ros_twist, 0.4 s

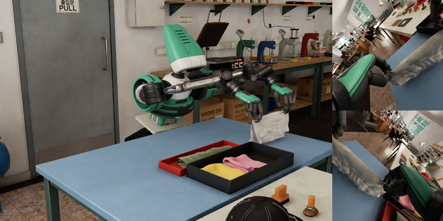R 715 -99 124, 21 0 -98, 97 15 20, 0, tips 16 42 122, 24 57 124, 6 57 124, -10 43 56, -22 42 51. L 718 123 127, 21 -2 -98, -96 16 -21, 0, tips 16 -42 122, 23 -57 125, 6 -56 124, -10 -43 56, -22 -42 51. Base. Camera 1668 -1438 555, -73 64 -23, 66 75 -1

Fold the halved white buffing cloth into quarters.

right_twist: {linear: {x: -0.067, y: 0.000, z: -0.033}, angular: {x: 0.00, y: -0.19, z: 0.00}}
right_gripper: {position: 0.000}
right_thumb: {thumb_x: 0.000, thumb_y: 0.000, thumb_z: 0.000}
right_index: {index_x: 0.000, index_y: 0.000, index_z: 0.000}
right_middle: {middle_x: 0.000, middle_y: 0.000, middle_z: 0.000}
right_ring: {ring_x: 0.000, ring_y: 0.000, ring_z: 0.000}
right_little: {little_x: 0.000, little_y: 0.000, little_z: 0.000}
left_twist: {linear: {x: -0.065, y: 0.000, z: -0.034}, angular: {x: 0.00, y: -0.19, z: 0.00}}
left_gripper: {position: 0.000}
left_thumb: {thumb_x: 0.000, thumb_y: 0.000, thumb_z: 0.000}
left_index: {index_x: 0.000, index_y: 0.000, index_z: 0.000}
left_middle: {middle_x: 0.000, middle_y: 0.000, middle_z: 0.000}
left_ring: {ring_x: 0.000, ring_y: 0.000, ring_z: 0.000}
left_little: {little_x: 0.000, little_y: 0.000, little_z: 0.000}
cmd_vel: {linear: {x: 0.000, y: 0.000}, angular: {z: 0.000}}
